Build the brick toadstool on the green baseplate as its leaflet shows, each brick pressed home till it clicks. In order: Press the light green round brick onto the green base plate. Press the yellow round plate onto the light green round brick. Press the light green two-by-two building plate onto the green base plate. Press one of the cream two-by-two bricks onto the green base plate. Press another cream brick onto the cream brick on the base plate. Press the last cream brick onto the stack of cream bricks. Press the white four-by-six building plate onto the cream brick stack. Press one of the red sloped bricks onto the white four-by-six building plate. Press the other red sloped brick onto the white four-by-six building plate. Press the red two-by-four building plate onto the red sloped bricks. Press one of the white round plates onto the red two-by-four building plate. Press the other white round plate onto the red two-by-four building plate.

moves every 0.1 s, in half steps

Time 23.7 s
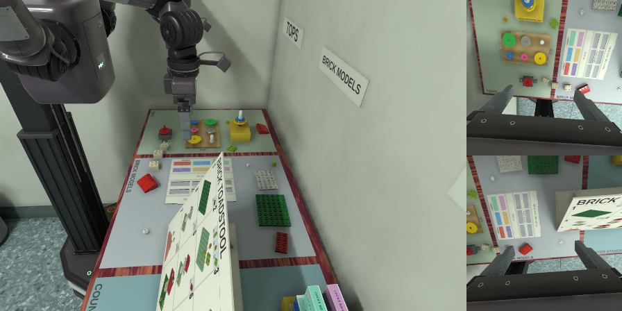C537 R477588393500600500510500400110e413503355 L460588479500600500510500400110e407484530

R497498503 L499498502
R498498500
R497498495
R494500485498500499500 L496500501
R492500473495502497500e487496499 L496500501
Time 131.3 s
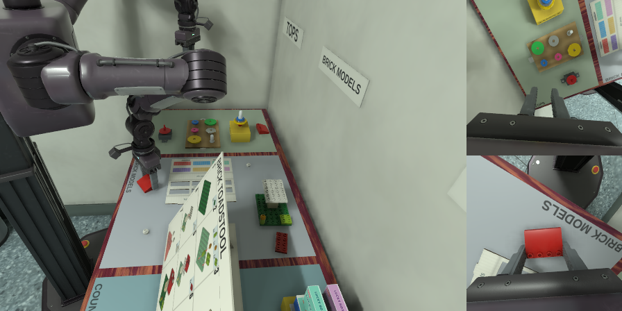C537 R437661421500600500436500577062e487553383 L460593522500600500461500408025e386512530

R502478499500506500500
R513456498500516500500
R540450491500534500500
R569452485499550502500
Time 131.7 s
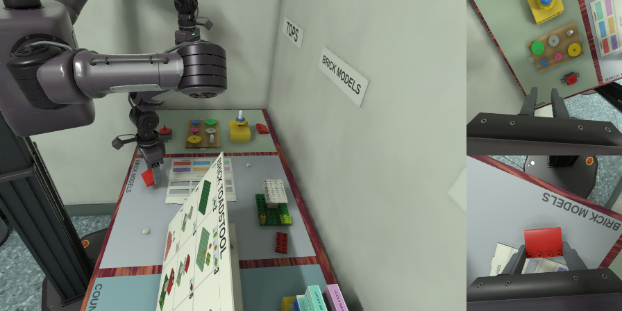C537 R443653420500600500452500588062e487548376 L460593522500600500461500408025e386512530

R590460482499560502500
R599470481499562502500e483494399
R602476479499562502500e480506411
R602478479500562500500e480500434
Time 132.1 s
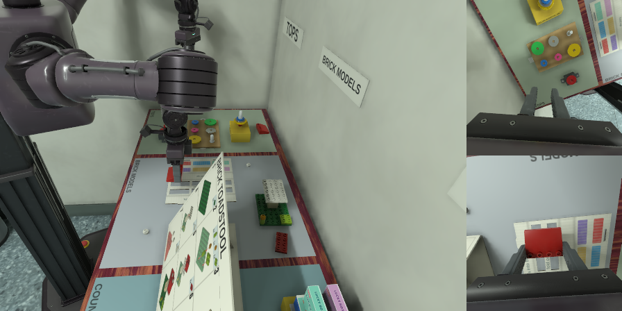C537 R463647416498600500492500600062e484545353 L461593522500600500461500408025e386511530

R604478480500564500500
R603478482499564502500
R603478482499562502500
R601476481500562500500
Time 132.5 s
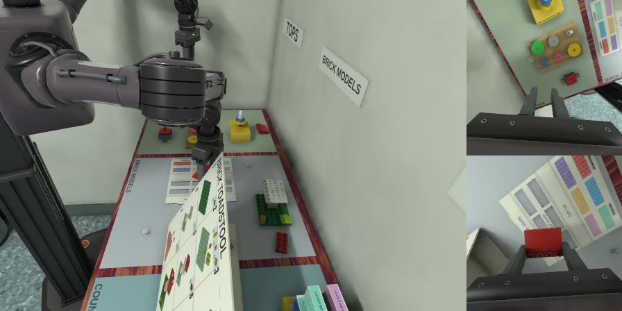C537 R486642412496600501540500592062e480544343 L460593522500600500461500408025e386511531

R601476481500562500500e498490499
R603478482500562500500e503486511
R603476484500562500500e506488516
R601478481502562501500
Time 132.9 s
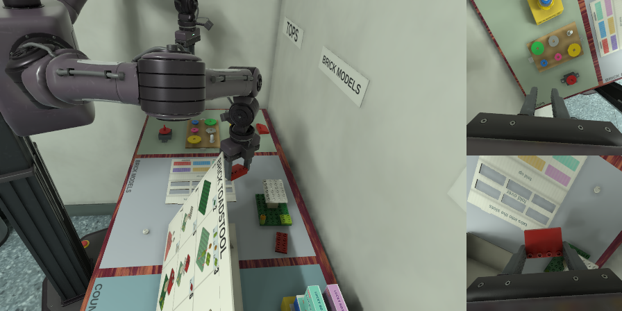C537 R512637407497600504582501557062e480542344 L460593522500600500461500408025e386511531

R603480482502562499500
R601486481501562498500
R592498485500556500500
R574514488500548500500
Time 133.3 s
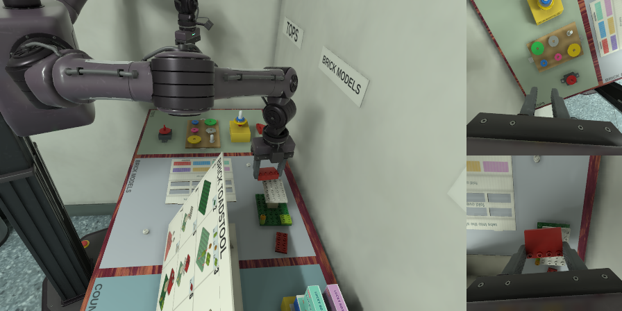C537 R532635404498600506598501520062e482543350 L461593522500600500461500408025e386511530

R544526492501532498500
R513530498501514498500
R498518499501504498500
hold
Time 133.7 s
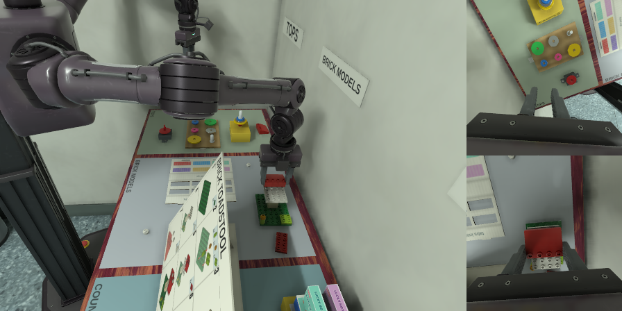C537 R538641403500600506600500505062e484547353 L460593522500600500461500408025e386511531

hold
hold
R498500499
hold
R496502499
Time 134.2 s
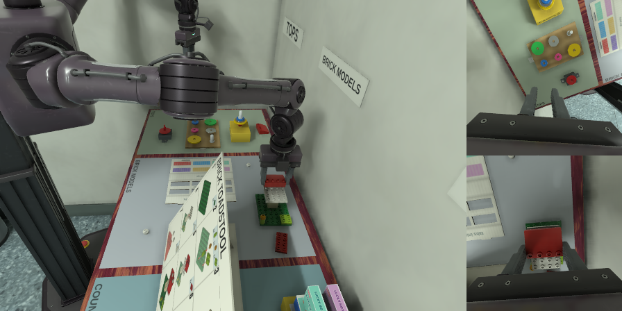C537 R538641403500600506600500505062e484547353 L461593522500600500461500408025e386511531

R496504499
R496506499
R498508499
R498510501
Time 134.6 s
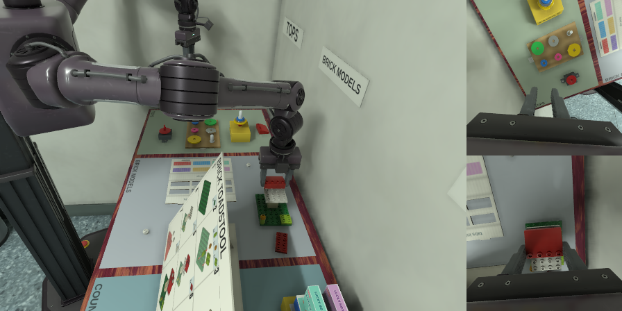C537 R538642402500600506600500505062e484548353 L460593522500600500461500408025e386511531

R496512501
R496516499
R496520499
R496520499
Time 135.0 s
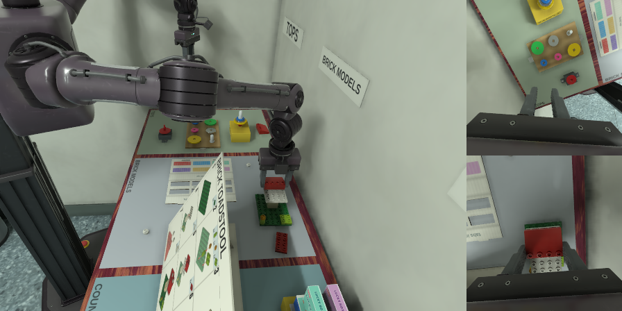C537 R538644403500600507600499505062e484548353 L460593522500600500461500408025e386511530

hold
R497510497
R497502497e502492509
R496500499e502494507
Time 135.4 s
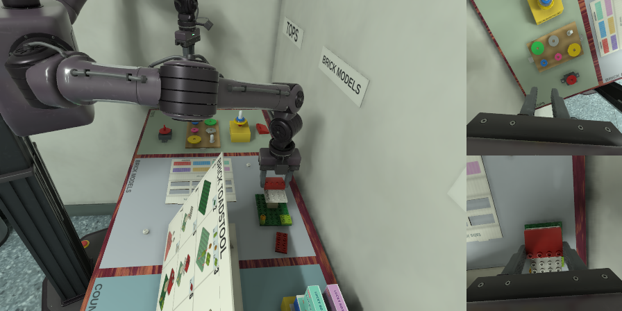C537 R538644403500600506600500505062e484547354 L460593522500600500461500408025e387512530

hold
hold
R497500497
R497500497500500500510
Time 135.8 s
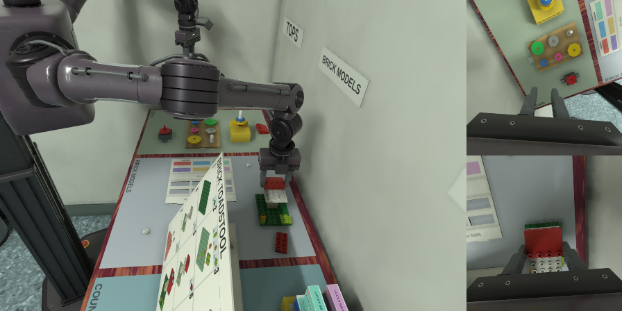C537 R538644403500600506600500505062e484547354 L460593522500600500461500408025e386511531

hold
hold
hold
hold
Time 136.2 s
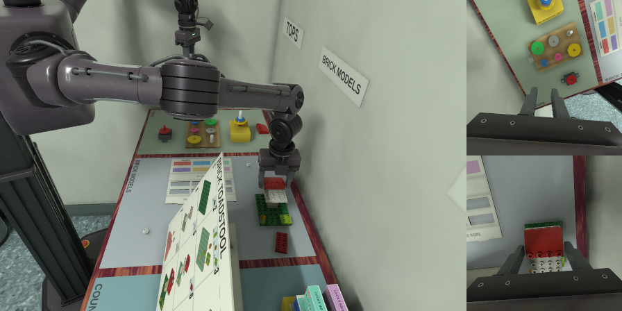C537 R538644402500600506600500505072e484548353 L461593522500600500461500408025e386511531

hold
hold
R498488501
R498478501
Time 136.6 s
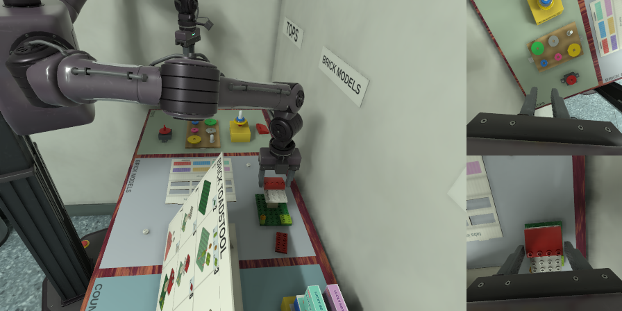C537 R538643403500600506600500505072e484547353 L461593522500600500461500408025e386511531

R498472499
R496472499500500500460
R497478503498500499460
R496488505498500499460
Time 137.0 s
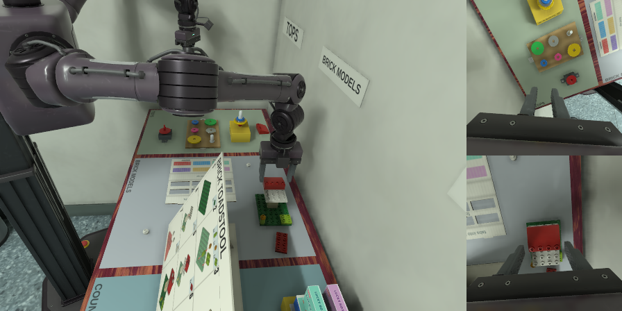C537 R538638403500600506600500505072e484545353 L460593522500600500461500408025e386511531

R497494510496500499500
R496496513494500500460
R496498515494500500460
R496500513494500500460
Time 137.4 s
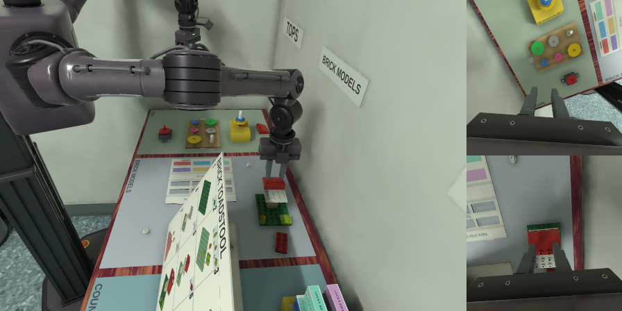C537 R538638406500600502600500505022e485545357 L461593522500600500461500408025e386511531

R497498510
R496498505498498499500
R498498501
hold
hold
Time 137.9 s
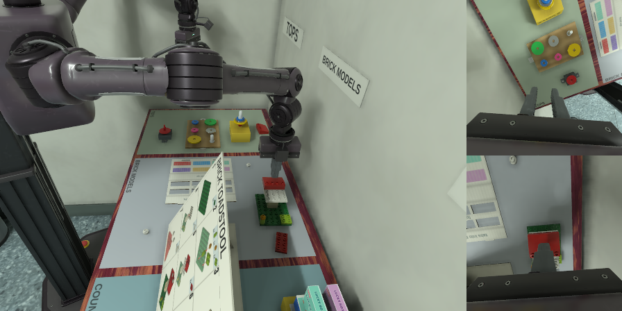C537 R538638407500600500600500506000e485544359 L460593522500600500461500408025e386511531

R496498499
hold
R496502499
R496508499
R498510499
R498508499
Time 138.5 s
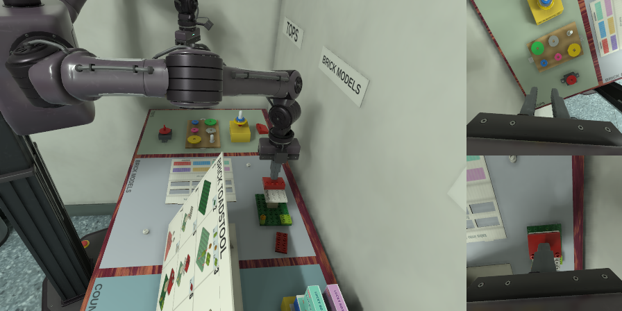C537 R538639407500600500600500506000e486545359 L460593522500600500461500408025e386511531

R498506501
R498506501
R496510499
R495512496
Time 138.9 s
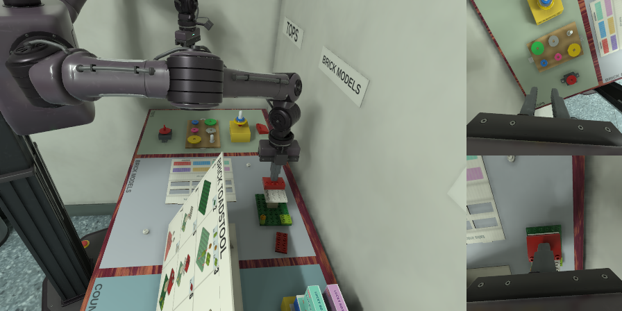C537 R538641407500600500600500506000e486546360 L460593522500600500461500408025e386511531

R495514496
hold
hold
hold
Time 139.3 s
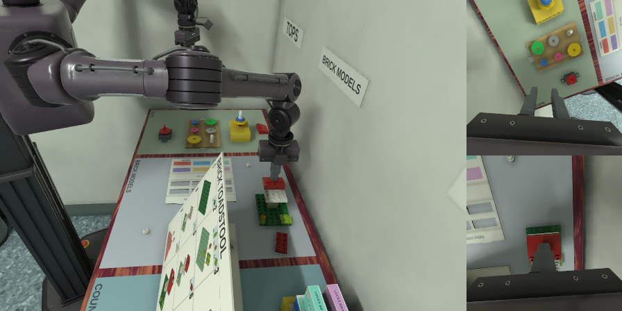C537 R538641407500600500600500506000e486546360 L460593522500600500461500408025e386511531

hold
R495520494
R494528492
R494534492
R495538490
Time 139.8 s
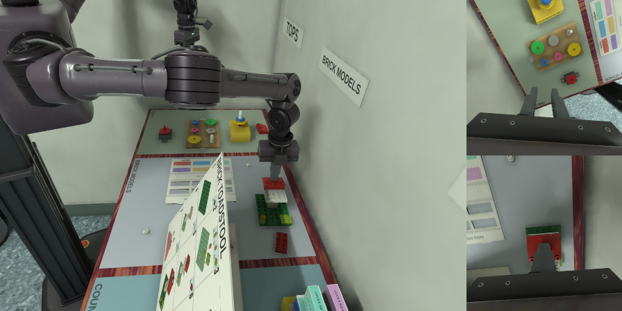C537 R538641407501600500600499506000e486547360 L460593522500600500461500408025e387511531

R495544488
R494546486
hold
R494544486
